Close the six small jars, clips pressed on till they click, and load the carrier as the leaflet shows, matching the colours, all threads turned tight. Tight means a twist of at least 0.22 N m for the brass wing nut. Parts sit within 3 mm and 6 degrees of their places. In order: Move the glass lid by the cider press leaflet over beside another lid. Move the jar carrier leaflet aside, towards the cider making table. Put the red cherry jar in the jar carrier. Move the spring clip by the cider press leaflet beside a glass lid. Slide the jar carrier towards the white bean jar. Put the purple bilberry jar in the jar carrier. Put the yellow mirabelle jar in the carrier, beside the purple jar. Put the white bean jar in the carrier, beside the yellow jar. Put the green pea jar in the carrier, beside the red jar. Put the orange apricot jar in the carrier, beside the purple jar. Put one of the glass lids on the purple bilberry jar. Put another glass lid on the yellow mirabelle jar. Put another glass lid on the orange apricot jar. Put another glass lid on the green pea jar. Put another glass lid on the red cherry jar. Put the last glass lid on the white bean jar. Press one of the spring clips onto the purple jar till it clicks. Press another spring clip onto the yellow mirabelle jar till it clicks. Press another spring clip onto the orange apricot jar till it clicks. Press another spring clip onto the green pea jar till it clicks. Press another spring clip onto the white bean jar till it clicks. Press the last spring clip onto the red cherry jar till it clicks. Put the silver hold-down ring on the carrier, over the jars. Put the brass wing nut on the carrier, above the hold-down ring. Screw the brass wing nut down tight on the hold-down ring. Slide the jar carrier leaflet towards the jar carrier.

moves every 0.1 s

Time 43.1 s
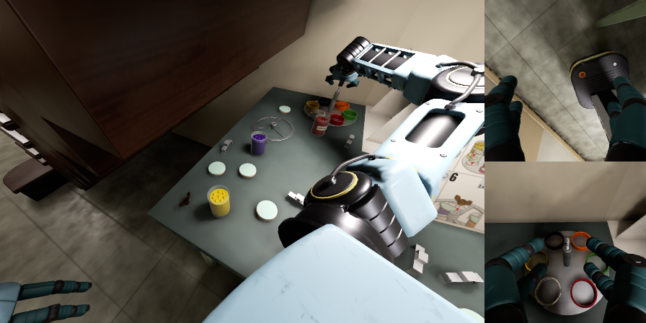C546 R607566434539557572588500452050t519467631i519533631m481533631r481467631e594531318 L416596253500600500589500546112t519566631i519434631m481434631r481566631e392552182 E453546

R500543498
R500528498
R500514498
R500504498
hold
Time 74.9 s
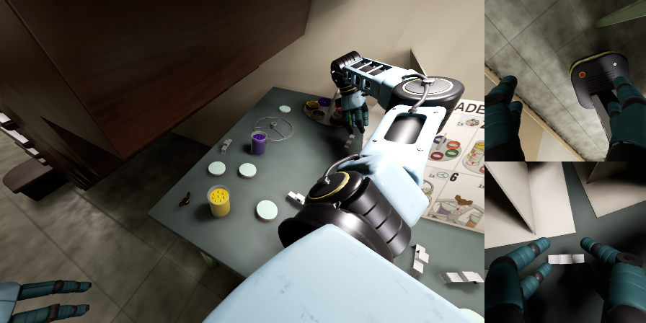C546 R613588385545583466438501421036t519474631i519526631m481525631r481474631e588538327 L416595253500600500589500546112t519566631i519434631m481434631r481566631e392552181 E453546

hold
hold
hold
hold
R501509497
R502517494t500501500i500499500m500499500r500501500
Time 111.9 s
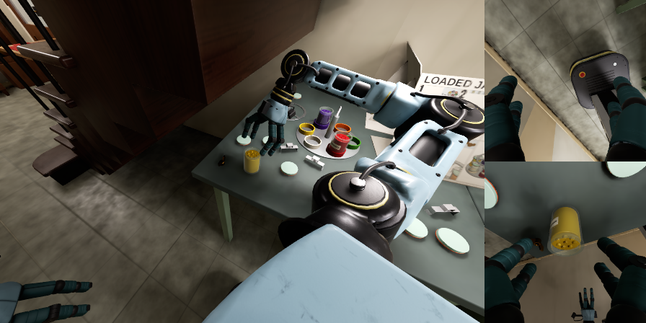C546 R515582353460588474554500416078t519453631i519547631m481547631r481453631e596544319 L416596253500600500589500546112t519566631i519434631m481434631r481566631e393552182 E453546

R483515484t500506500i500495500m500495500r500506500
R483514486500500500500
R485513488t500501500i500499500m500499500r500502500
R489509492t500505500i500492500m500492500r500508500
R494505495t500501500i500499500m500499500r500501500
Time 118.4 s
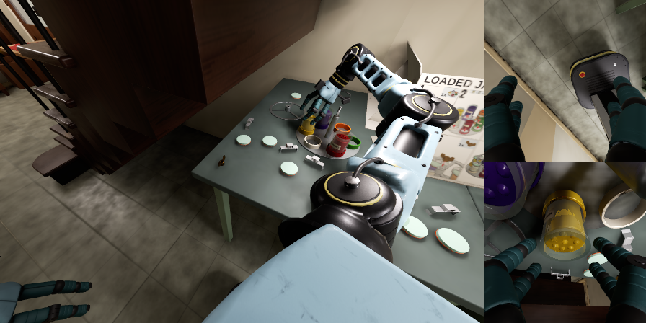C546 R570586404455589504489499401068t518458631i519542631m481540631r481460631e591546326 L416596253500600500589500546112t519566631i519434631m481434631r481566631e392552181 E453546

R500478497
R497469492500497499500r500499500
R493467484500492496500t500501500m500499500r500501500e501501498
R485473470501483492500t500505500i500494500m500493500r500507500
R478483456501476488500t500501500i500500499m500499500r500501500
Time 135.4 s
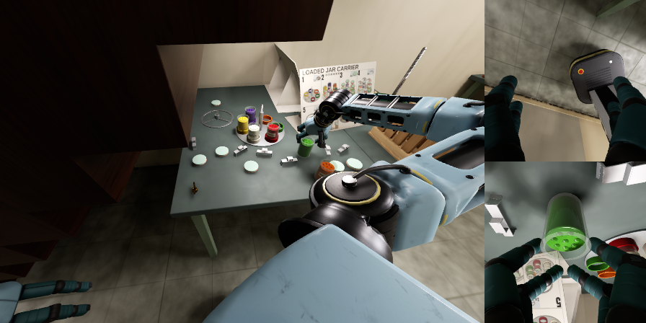C546 R571604391501588547400500502051t518467631i519534631m481509625r481491625e604535299 L416596253500600500589500546112t519566631i519434631m481434631r481566631e392552182 E453546

R496455508500498500500m500498500r500502500
R490447518500496500500
R481454536500492500500e490509533
R472466553500488500500e482517551
R466478564500486500500e473523562
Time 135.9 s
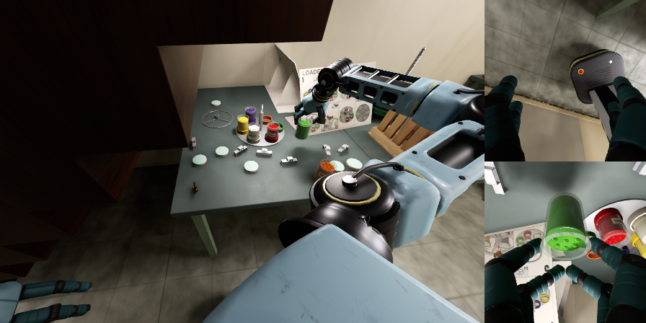C546 R565587404497589546400500493051t518467631i519534631m481508626r481492626e602537307 L416596254500600500589500546112t519566631i519434631m481434631r481566631e392552182 E453546

R464483569501484500500e464529567
R463485570501484500500
R463489568502484500500
R467505559502487500500
R472522547502489500500
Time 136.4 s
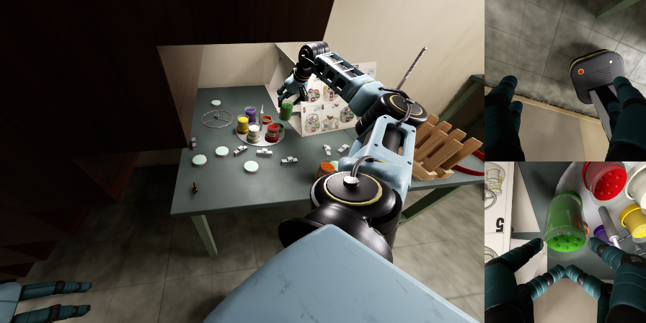C546 R551584430486589544404499472051t518467631i519534631m481508626r481492626e584549332 L416596253500600500589500546112t519566631i519434631m481434631r481566631e393552181 E453546

R482534531
R491536516
R497526506
R500514500
hold
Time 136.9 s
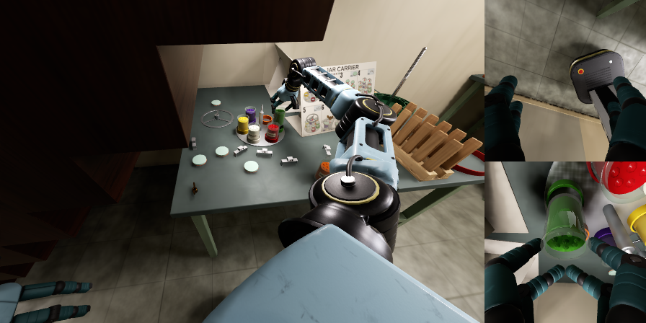C546 R548596436485588545405500468051t518467631i519534631m481508626r481492626e576554338 L416596253500600500589500546112t519566631i519434631m481434631r481566631e393552181 E453546

hold
hold
R501502499499500500500
R500506500
R500511499
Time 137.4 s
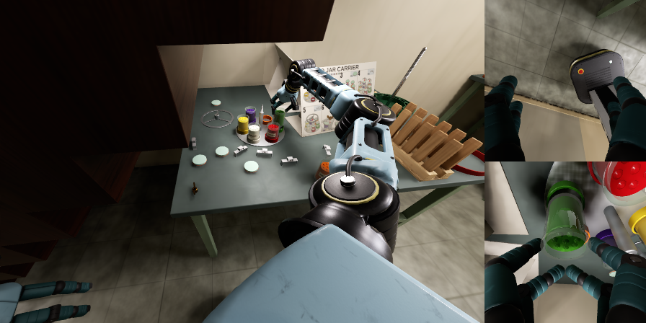C546 R548597437485588544405500468051t518467631i519534631m481508626r481492626e576554338 L416596253500600500589500546112t519566631i519434631m481434631r481566631e393552181 E453546

R500514499499500500500
R500517498
R500518498
R500513498
R500507498
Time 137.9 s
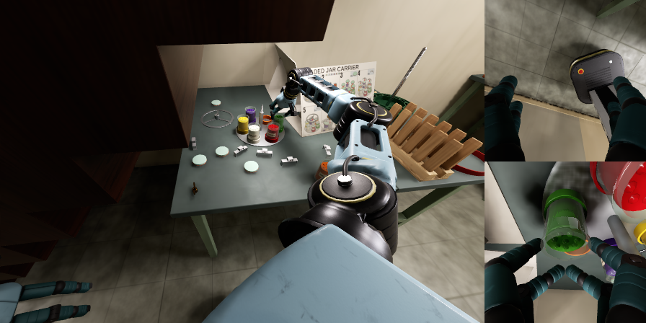C546 R548604437485589543405499468051t518467631i519534631m481508626r481492626e575555338 L416596253500600500589500546112t519566631i519434631m481434631r481566631e393552181 E453546

R500501498
hold
hold
R500499499
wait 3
Rt501515497i500476494
Rt500506499i500490498
Rt500499500i500501500m500501500r500499500
Rt500497500i500503500m500503500r500497500
Rt500496500i500504500m500505501r500495501
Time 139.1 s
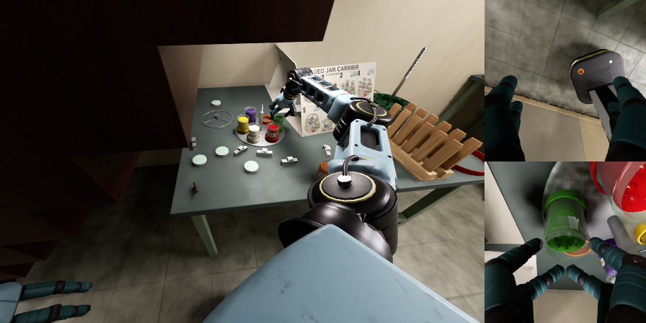C546 R548604437485589543405499468055t518465631i519536631m481509626r481491626e575555338 L416596253500600500589500546112t519566631i519434631m481434631r481566631e393552181 E453546

Rt500488500i500512500m500525504r500475504
Rt500490500i500510500m500527505r500473505
Rt500497500i500504500m500524504r500477504
Rt500502500i500497500r500487502
Rm500507500r500493500
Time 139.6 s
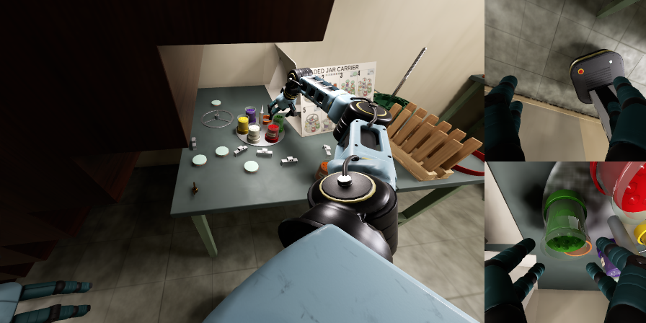C546 R548604437485589543405499468072t518457631i519544631m481537631r481463631e575555338 L416596253500600500589500546112t519566631i519434631m481434631r481566631e393552181 E453546

Rm500504500r500496500
R500490499
R500480498
R504472489499501499500r500499500
R509470476497502498500t500502500i500498500m500499500r500501500
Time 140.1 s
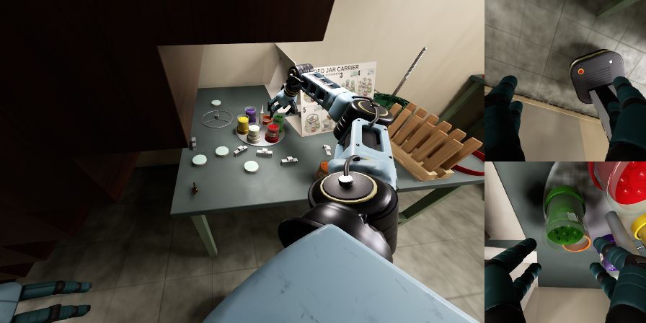C546 R548600436485589543405499468068t518458631i519542631m481541631r481459631e576554338 L416596253500600500589500546112t519566631i519434631m481434631r481566631e393552181 E453546

R517477458494504498500t500504500i500495500m500494500r500506500
R523487442491507497500t500502500i500499500m500499500r500501500
R528496431488508497500
R530502426487509497500i500501500
R530504424486509498500e534470455
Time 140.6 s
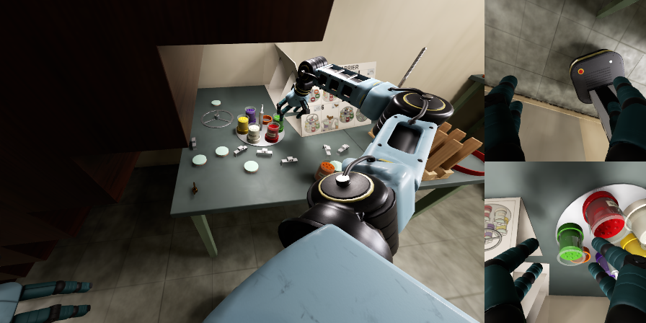C546 R556595416492593535403501477064t518460631i519540631m481539631r481461631e591544326 L416596253500600500589500546112t519566631i519434631m481434631r481566631e392552181 E453546

R530504423486509498500r500499500e530473453
R530504423486509498500e525476453
R531504423485509499500e522478451
R531505423485509499500e518480451
R531505424485509499500e515481449
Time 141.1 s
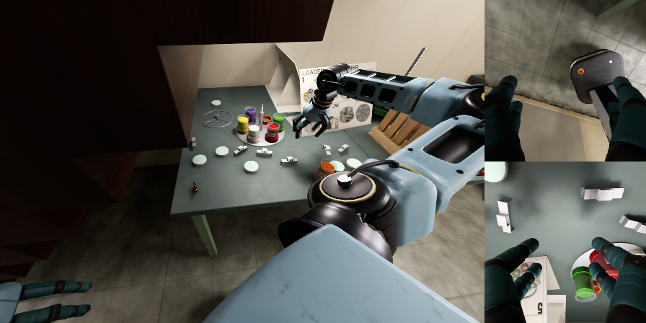C546 R569596386498598520401500489064t518460631i519540631m481540631r481460631e602534306 L416596253500600500589500546112t519566631i519434631m481434631r481566631e392552182 E453546

R530505424486509499500e511483449
R530504426486509500500e508485449
R526503435488508500500e504487455
R520502448490506500500e502492464
R513502466493504500500
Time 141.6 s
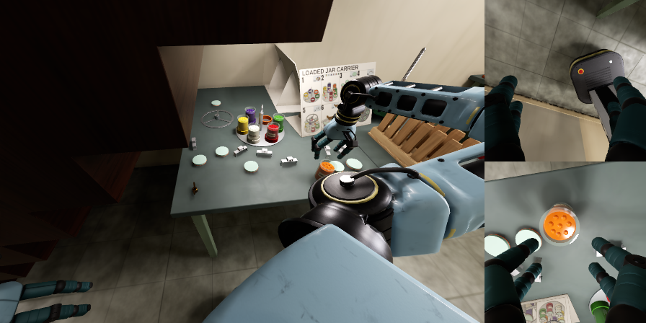C546 R579598359500600504400500500064t518460631i519540631m481540631r481460631e605528287 L416596254500600500589500546112t519566631i519434631m481434631r481566631e392552182 E453546

R507501481
hold
hold
hold
hold
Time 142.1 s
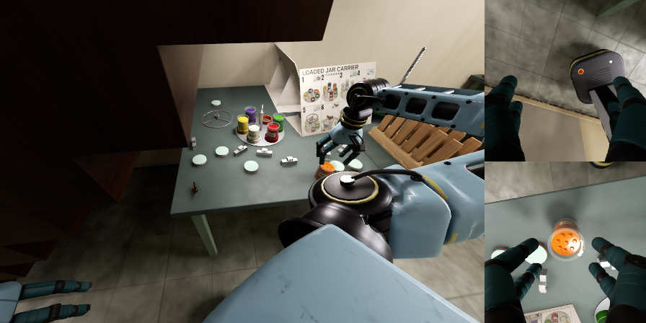C546 R581598355500600500400500502064t518460631i519540631m481540631r481460631e605527283 L416596254500600500589500546112t519566631i519434631m481434631r481566631e392552182 E453546

R499509499
R498518498
R498524498
R499525498t500505500i500496500m500495500r500505500
R500524499
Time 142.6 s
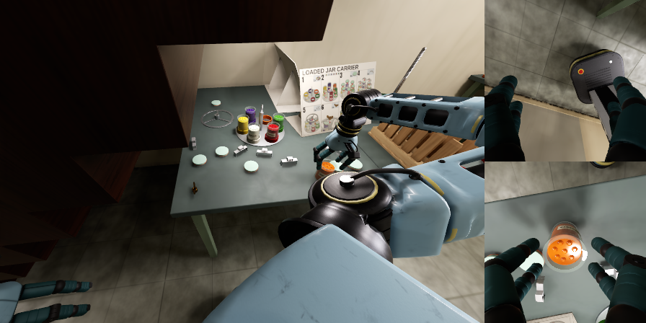C546 R581606354500600500400500502060t518463631i519538631m481538631r481462631e605528285 L416596254500600500589500546112t519566631i519434631m481434631r481566631e392552182 E453546

R500522499t500510500i500490500m500490500r500510500
R501515499500500500500t500512500i500488500m500488500r500512500
Rt500511500i500488500m500489500r500512500
Rt500502499i500497499m500497499r500503499
Rt500505498i500490497m500490497r500509497
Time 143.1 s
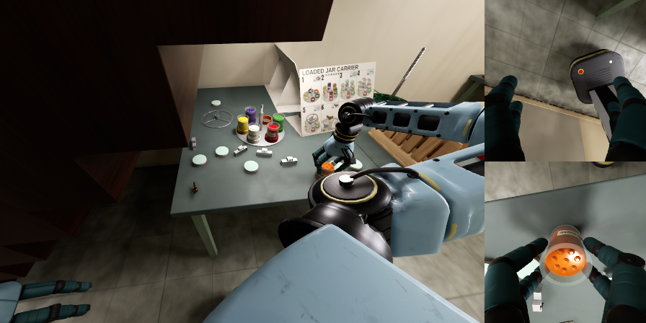C546 R581611354500600500400500502042t518472631i519529631m481529631r481472631e605528287 L416596254500600500589500546112t519566631i519434631m481434631r481566631e392552182 E453546

R500501499t500512496i500481494m500481494r500518494
R500499499t500514496i500479493m500479493r500520493
R500489499i500480494r500519494
R502476499500501500500m500480494e501499492
R509461502500504500500t500512497
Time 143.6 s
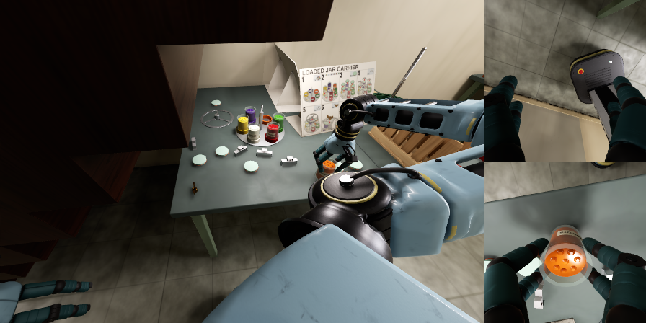C546 R581607354500600500400500502038t519473630i519528631m481527630r481474630e605528286 L416596253500600500589500546112t519566631i519434631m481434631r481566631e392552182 E453546

R519451505500508500500
R533446509500514500500
R544444513500519500500
R551443515500522500500e496491501
R554443516500523500500e496492507
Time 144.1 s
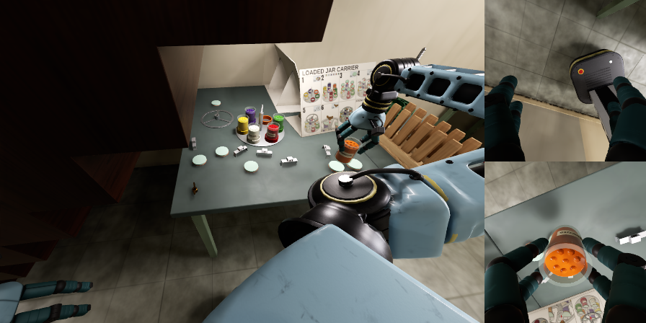C546 R596586359500600499403500524038t519473630i519528631m481527630r481474630e604525283 L416596254500600500589500546112t519566631i519434631m481434631r481566631e392552182 E453546

R554444516500523500500
R553446516501522500500
R544454513501519499500
R534465509501515499500
R521478505
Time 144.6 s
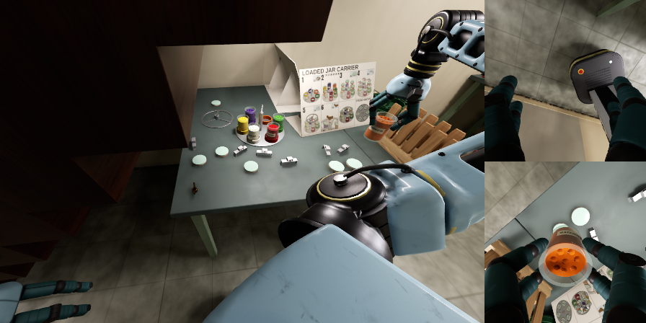C546 R614568365499600500413499549038t519473630i519528631m481527630r481474630e602522289 L416596254500600500589500546112t519566631i519434631m481434631r481566631e392552182 E453546

R511488502500505499500
R504495500
hold
hold
B500499501
B502495508
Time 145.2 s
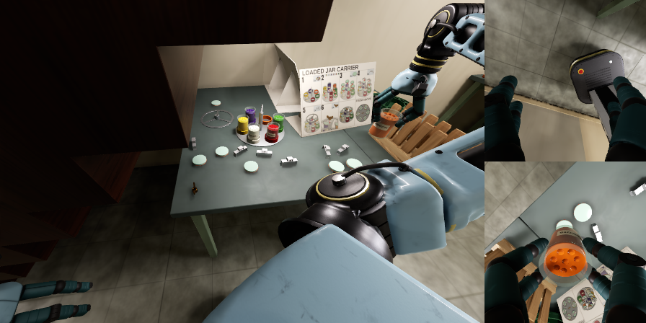C546 R615566366500600500414500551038t519473630i519528631m481527630r481474630e601521291 L416596253500600500589500546112t519566631i519434631m481434631r481566631e392552182 E453546

B506487520
B512476536
B517467550
B520460561
B523455569
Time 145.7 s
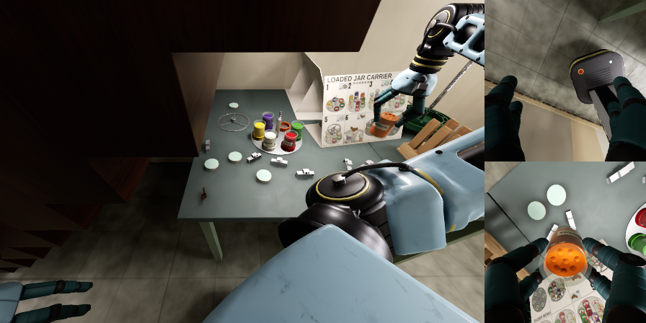C546 R615566366500600500414500551038t519473630i519528631m481527630r481474630e601521291 L416596254500600500589500546112t519566631i519434631m481434631r481566631e392552182 E453546

B525452574
B526451576
B526452575
B524455570
B521460561
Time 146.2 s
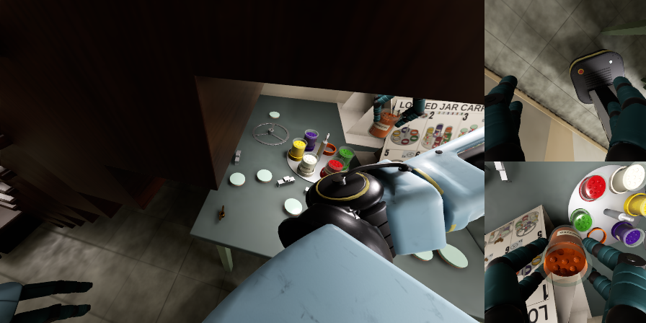C546 R615567365500600499414500551038t519473630i519528631m481527630r481474630e601521290 L416596253500600500589500546112t519566631i519434631m481434631r481566631e392552181 E453546

B516467550
B512476537
B507486522
hold
hold
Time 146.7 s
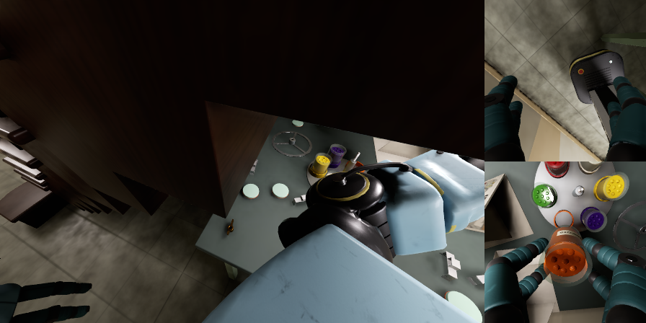C546 R615566365500600499414500551038t519473630i519528631m481527630r481474630e601521289 L416596253500600500589500546112t519566631i519434631m481434631r481566631e392552180 E453546

hold
hold
hold
hold
hold
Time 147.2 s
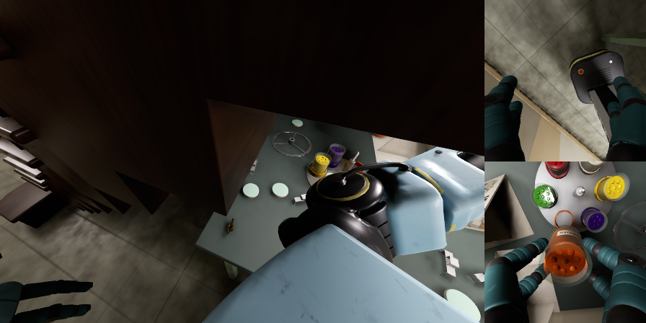C546 R615567366500600499414500551038t519473630i519528631m481527630r481474630e601521291 L416596253500600500589500546112t519566631i519434631m481434631r481566631e392552181 E453546

hold
R501510497
R502524498
R502537498
R501543498
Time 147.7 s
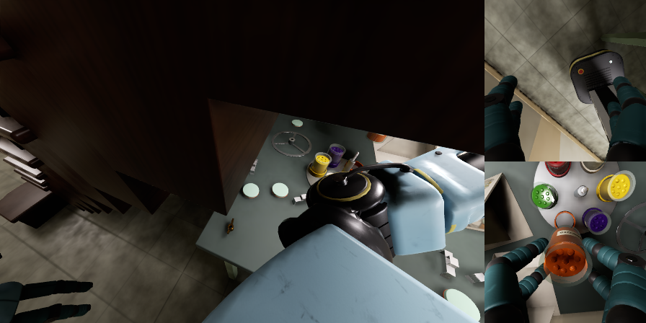C546 R616573365500600499414500551038t519473630i519528631m481527630r481474630e602522290 L416596254500600500589500546112t519566631i519434631m481434631r481566631e392552182 E453546

R500545498
R500546498
R500547498i501481494m501480494r501519494e506515500
R500546498i501481494m501480494r501519494e505514502
R499541499i501481494m501480494r501519494e505515502
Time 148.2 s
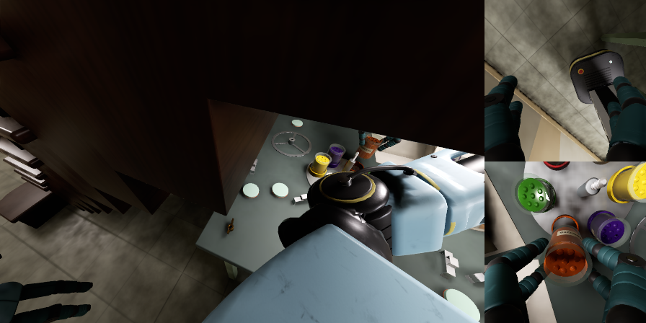C546 R616592365500600499414500551038t519473630i519528631m481527630r481474630e604528290 L416596253500600500589500546112t519566631i519434631m481434631r481566631e392552182 E453546

R500534498i501481494m501480494r501519494e503511502
R499522498i501481494m501480494r501519494
Ri501481494m501480494r501519494
Ri501481494m501480494r501519494
Ri501481494m501480494r501519494
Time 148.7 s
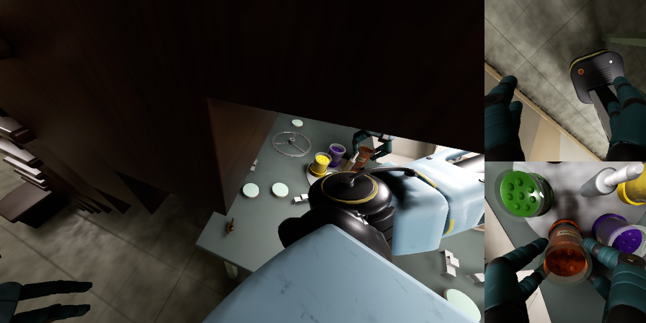C546 R616601365500600500414500551038t519473630i519528631m481527630r481474630e605530291 L416596253500600500589500546112t519566631i519434631m481434631r481566631e392552182 E453546

R500498499i502481494m502480494r502519494
Ri502481494m502480494r502519494
R500500499i502481494m502480494r502519494
R501504498i502481494m502480494r502519494
R501508498i502481494m502480494r502519494
R501511498i502481494m502480494r502519494
R500515499i502481494m502480494r502519494
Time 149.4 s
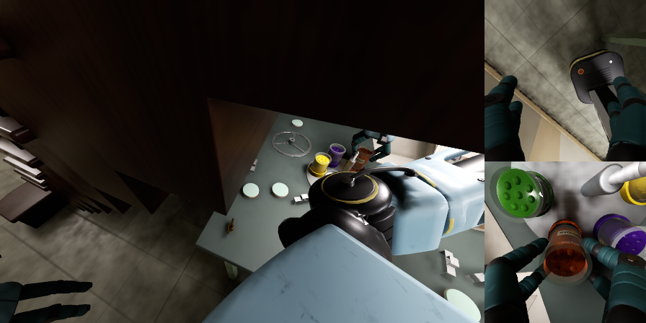C546 R616604365500600500414500551038t519473630i519528631m481527630r481474630e605531291 L416596253500600500589500546112t519566631i519434631m481434631r481566631e392552182 E453546

R500518499i502481494m502480494r502519494
R500517499i502481494m502480494r502519494
Ri502481494m502480494r502519494
Ri502481494m502480494r502519494
Ri502481494m502480494r502519494
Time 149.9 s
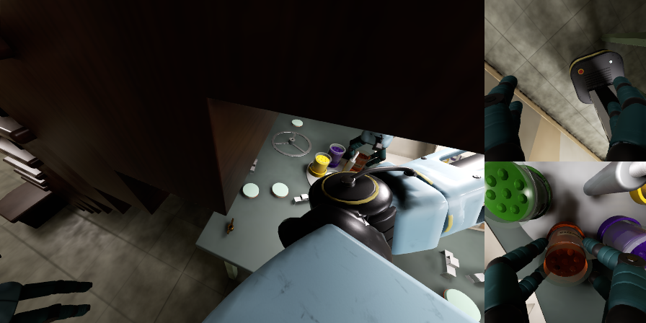C546 R616609365500600500414500551038t519473630i519528630m481527630r481474630e605532293 L416596253500600500589500546112t519566631i519434631m481434631r481566631e392552182 E453546

Ri502481494m502480494r502519494
Ri502481494m502480494r502519494
Ri502481494m502480494r502519494
Ri502481494m502480494r502519494
R500500499t499509498i502485496m502485496r502514496
Rt500503499i501495499m501495499r501505499
Rt500499500i500501500m500501500r500499500
Rt500497500i500503500m500503500r500497500
Rt500495500i500505500m500505500r500495500
Rt500494500i500505500m500506500r500494500
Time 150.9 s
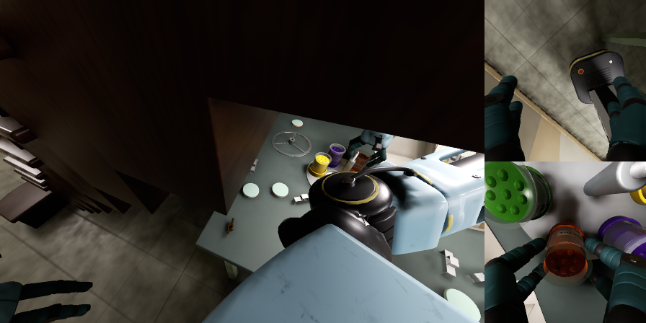C546 R616610365500600500414500551047t519469630i519532631m481531630r481469630e605532293 L416596254500600500589500546112t519566631i519434631m481434631r481566631e392552182 E453546

Rt500496501m500505501
Rm500502501r500497501
R500497499
R500487499
R500477499500499500500
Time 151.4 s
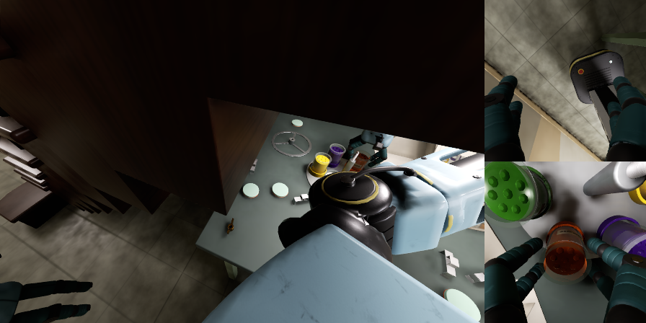C546 R616608365500600500414500551053t519466631i519534631m481534631r481465631e605532293 L416596254500600500589500546112t519566631i519434631m481434631r481566631e392552182 E453546

R502470500499492501500
R505470501497482501500t500494500i500506501m500506500r500494500e499499504
R508475504494471501500t500488500i500512501m500512500r500489500e498503512
R510481505493463501500e498505518
R511484506492458500500t500494500i500507500e497506522
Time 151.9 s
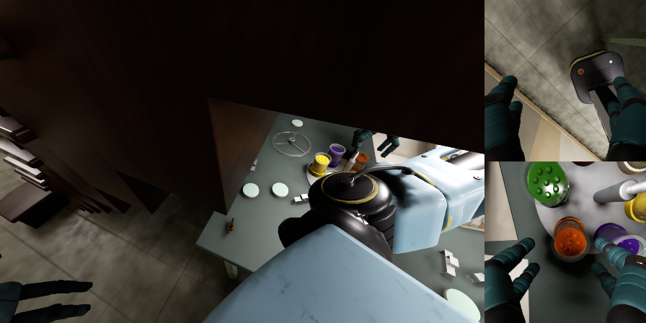C546 R619598366500600494402501522074t519455631i519544632m481544631r481456631e605532295 L416596254500600500589500546112t519566631i519434631m481434631r481566631e392552182 E453546

R511486506491456499500
R511486506491455498500
R511486506492455497500
R510486506493455496500
R510487506493455495500
